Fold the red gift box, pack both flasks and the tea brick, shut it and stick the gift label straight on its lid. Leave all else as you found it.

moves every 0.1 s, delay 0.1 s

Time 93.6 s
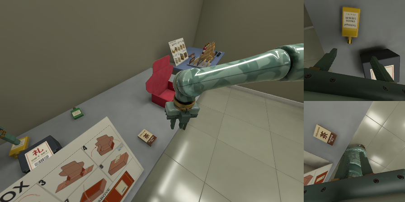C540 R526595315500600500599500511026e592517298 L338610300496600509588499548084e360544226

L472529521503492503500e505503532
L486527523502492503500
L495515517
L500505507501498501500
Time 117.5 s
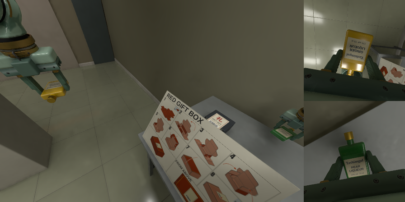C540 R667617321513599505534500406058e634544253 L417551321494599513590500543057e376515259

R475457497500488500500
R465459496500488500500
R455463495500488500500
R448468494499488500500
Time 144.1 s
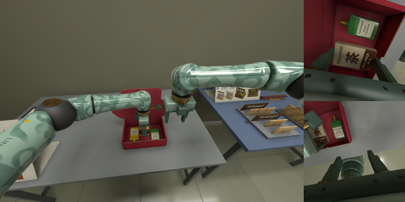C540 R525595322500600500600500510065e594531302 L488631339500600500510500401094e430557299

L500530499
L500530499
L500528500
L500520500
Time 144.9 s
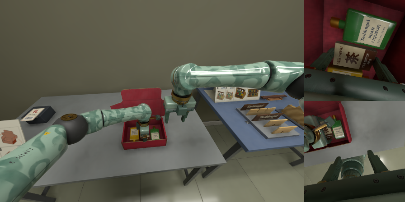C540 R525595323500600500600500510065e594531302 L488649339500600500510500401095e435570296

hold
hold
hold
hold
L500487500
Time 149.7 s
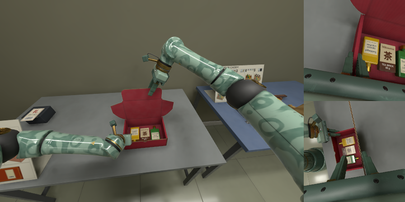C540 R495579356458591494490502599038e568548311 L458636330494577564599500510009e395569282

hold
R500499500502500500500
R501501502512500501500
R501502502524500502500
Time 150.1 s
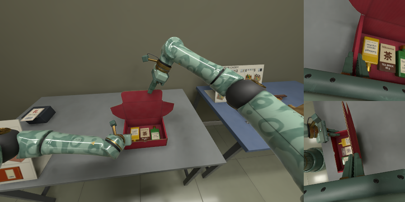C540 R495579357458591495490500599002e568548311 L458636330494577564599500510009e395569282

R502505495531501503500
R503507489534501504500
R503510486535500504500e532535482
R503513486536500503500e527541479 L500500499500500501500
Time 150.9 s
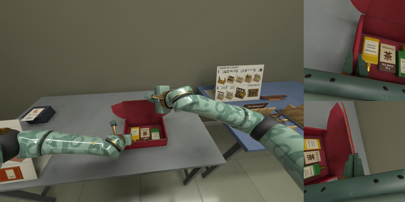C540 R496584349450555567494420560002e592575296 L458636330494577564599500510009e395569282

R503517496532502503500
R503517498531502503500e502532470
R503516499529501503500
R503516500526501502500
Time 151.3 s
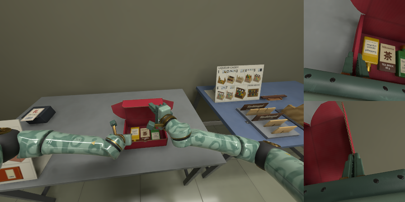C540 R496592346448507585500400508002e595592283 L459636330494577564599500510009e395569282

R502517501515501501500
R502516502502501500524
R503514502488501499500
R503512501479501498530
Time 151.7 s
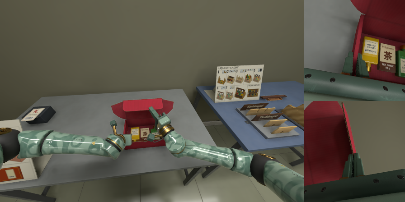C540 R496598346448485584502401484010e592599277 L459637330494577564599500510009e395569282

R501511499475500497500e505487512
R500514499473500497500e504484516
R500514500474500497500e501483517
R499511501476500497500e499483518
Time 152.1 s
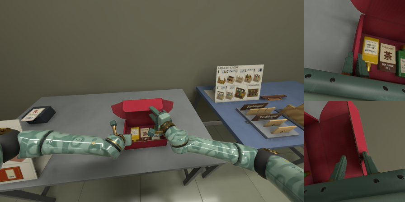C540 R496603346449517584498402519041e594595281 L458637330494577564599500510009e395569282

R499509502478502497500e494486518
R499508503480505496500e488490517
R498507505485506495500
R498506505489507494500
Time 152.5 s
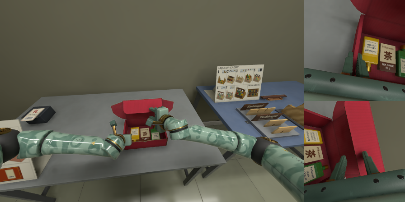C540 R496607346453546576495413549040e592589288 L458636330494577564599500510009e395569282

R499506505492507494500
R499504504494506495500
R501497494495506496500
R502488482495506496500
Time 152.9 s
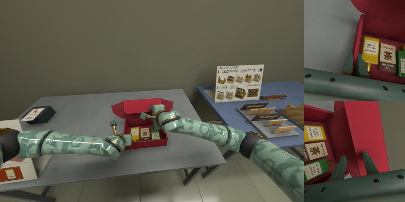C540 R496609348464557573493420559040e585588292 L458636330494577564599500510009e395569282

R501481480494505495500
R502477483492503496500
R513481478494502498500
R524487471
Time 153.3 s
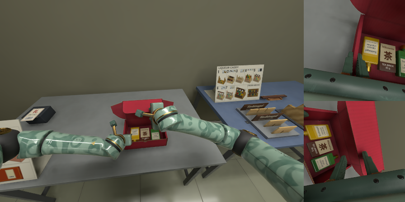C540 R497601340474567570493427568040e579588294 L458636330494577564599500510009e395569282

R519493479
R507498492
hold
hold
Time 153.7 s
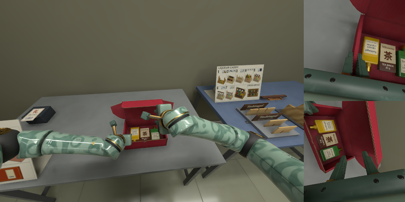C540 R504598332475568569493428569040e584588292 L458636330493577564599500510009e395569282

hold
R503499500500500500489 L500500500500500500527
R517499501
R534500501500500500489e537489488 L500498499499500500500
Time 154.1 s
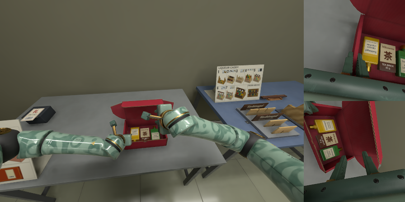C540 R504598332475568569493428569029e585588292 L458637330494577564599500510016e395569282

R547500501 L502487493493500500500
R554499502500500500491 L503477488487499499500
R559500505496500498500 L497472489481499498500e494468506
R559502511491501496492 L490471494478503499490e489463502
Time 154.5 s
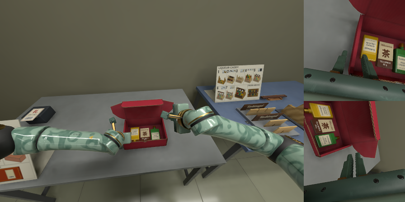C540 R524598333475569568493428569007e605582283 L459631327494583556599500511036e394565283

R548506528480502493500 L478475500481517503500e479471490
R532509543471503491500 L467481505487532506490
R510509546469503491500 L462484509491535506500
R494508543471502491500 L464484510492534505500
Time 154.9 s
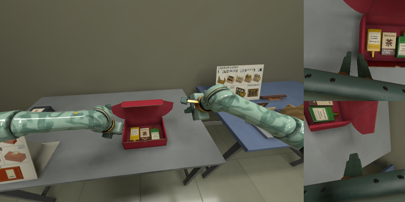C540 R545601345484587547490451587000e613570283 L449621327500594533599505485015e385552279

R486509537474502492500 L468483514492534506492
R481510531477502492500 L470481522492535507500
R481509522482501493500 L474481531492537507494
R489505510491500496500 L483481538492539507500
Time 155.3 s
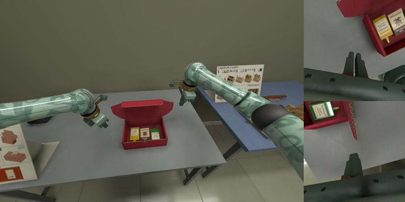C540 R541605362496600508489492599000e588563303 L435613334506598519577508437005e379547274

R497501502 L495483540492541507500
L508486539492541508500
L512491531493534507500
L507496516496518504500
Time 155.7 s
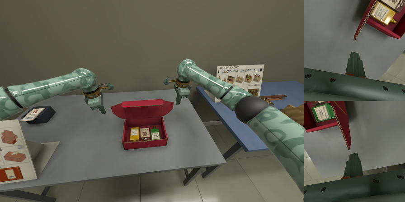C540 R538606365500600500489500599000e580561307 L432606351503600503527503404000e393546286

R499500499
L500500499501501501500
hold
R499500500 L502500500
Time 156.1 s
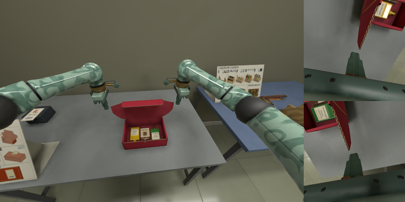C540 R538606365500600500489500599000e580561307 L434605355500600500511500401000e401546291

R497500499 L503499500
R496499498 L504499500
R495499498 L504500500
R495499499 L505500500
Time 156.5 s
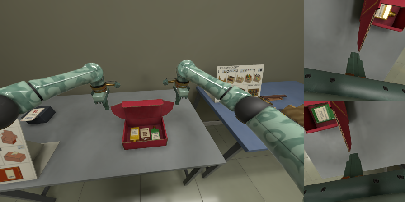C540 R537606364500600500489500599000e580561307 L435605355500600500511500401000e401546291

R495500499 L505499500
R495500499 L505499500
R495499499 L505499500
R495499499 L505500500
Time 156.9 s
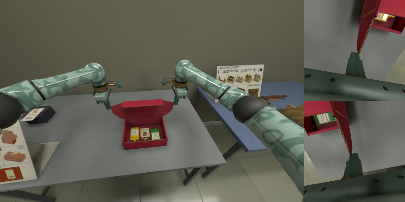C540 R534606364500600500489500599000e578561307 L437605355500600500511500401000e402546292

R495500499 L505500500
R495500499 L504500500
R500500499 L500500499
hold
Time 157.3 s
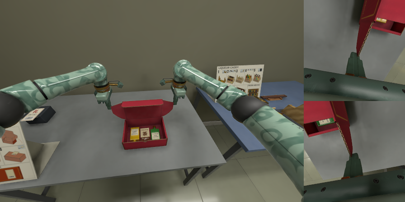C540 R533606364501600500489500599000e577560308 L438605356499600500511500401000e403546292

hold
hold
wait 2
R499499498 L501499498
R498499497 L503499497
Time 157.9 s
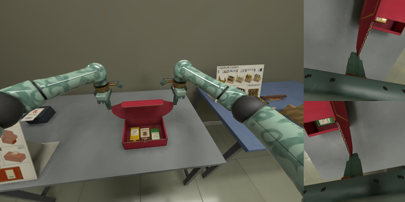C540 R533606364500600500489500599000e577561307 L438605355500600500511500401000e403546292

R498499494 L503499495
R498500491 L504499492
R498499489 L505499490
R497499487 L506499489
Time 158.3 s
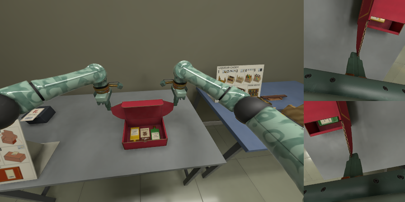C540 R534606362501600501489499599000e579561307 L438605353499600500511500401000e401546291

R495499486 L508499487
R493499484 L510499485
R490499482 L513499485
R488499482 L515499485
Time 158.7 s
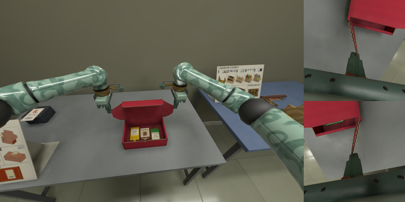C540 R532606356501600500489500599000e583561306 L441605347499600500511500401000e398545289

R487499484 L516500486
R486500486 L516500489
R483500491 L517500494
R481501496 L518501500
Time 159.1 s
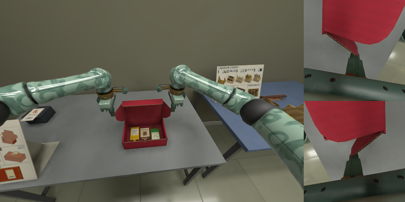C540 R527606349500600500489500599000e584561305 L447605342499600500511500401000e398544289

R480506500 L519506505
R480512502 L519513507
R486517502 L513517504
R493519499 L507520500
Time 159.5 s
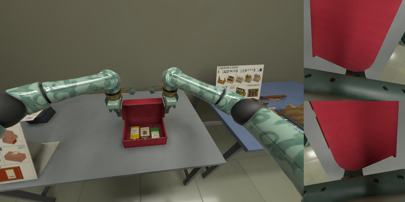C540 R519609349500600500489500599000e577563307 L455608344500600500511500401000e404546293

R498516493 L503517494
R500510487 L502511487
R501506481 L503506481
R502505477 L503506477500500500500
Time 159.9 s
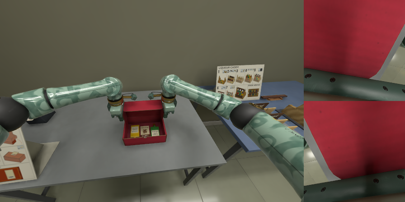C540 R518615346500600500489500599000e578567305 L457613341500600500511500401000e404549292

R502506477 L503507477
R502507478 L502508477
R502509480 L502510478
R502510481e507510494 L502512479
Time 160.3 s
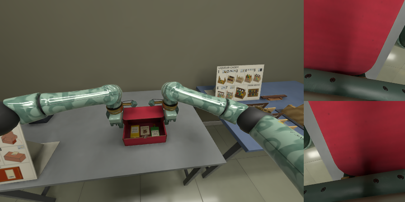C540 R519618335500600501489499599000e583569303 L458617331500600501511501401000e399550290

R502511482 L502513481
R504510484 L502513483
R511499488 L503513484
R518486491500500500510 L503514485
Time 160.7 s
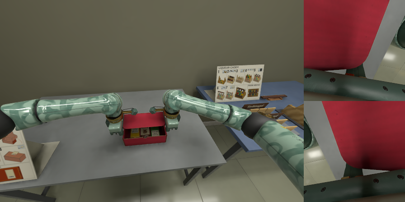C540 R521622328500600500489500599000e587572300 L459622323500600501511501401000e397553288

R512473491503500502500 L503515487
R498465489508499504525 L503514489
R480467490518497509500 L502510493
R467474492528495513520e500513495
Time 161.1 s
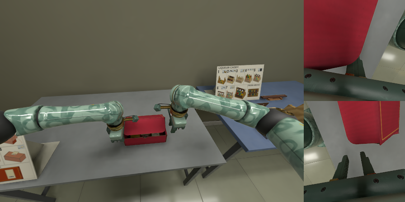C540 R524612324496600507489493599030e594566299 L460627318500600501511501401000e396556287

R460483495532494516500
R457490498533494517510
R462496500532494516500
R469498500530495515500
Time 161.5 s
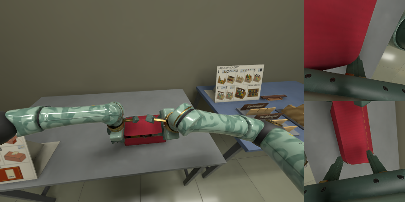C540 R507604322473583548488447584060e592577296 L460628318500600501511501401000e396556287

R481499499520497510500
R493500499508498504500
R499500500502499501500
hold
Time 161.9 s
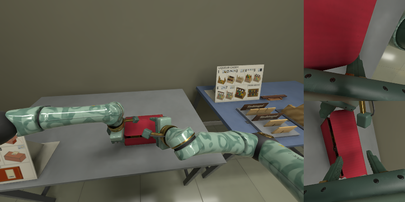C540 R498603322459561568493424564060e591587290 L460628318500600501511501401000e396556287

R500501501
R499502511
R497503522500501500497
R497508523502499501500
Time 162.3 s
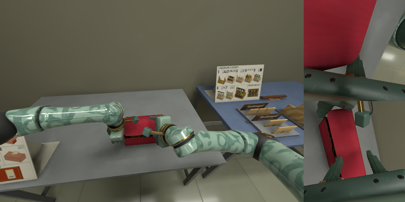C540 R498604325459560568494423564060e591587290 L460628318500600501511501401000e396556287

R499514517504497503495
R500517512504496503500
R500518510504496503496
R500518506505497503500
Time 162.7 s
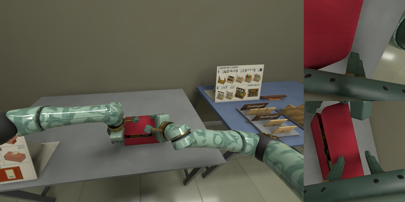C540 R497610332454555569494420560049e593586289 L460628318500600500511500401000e396556287

R501517502507498502497 L499499500
R501516499506500500500 L496498500
R501515498505502499500 L492497499
R500513497506502499500e497509493 L488495498
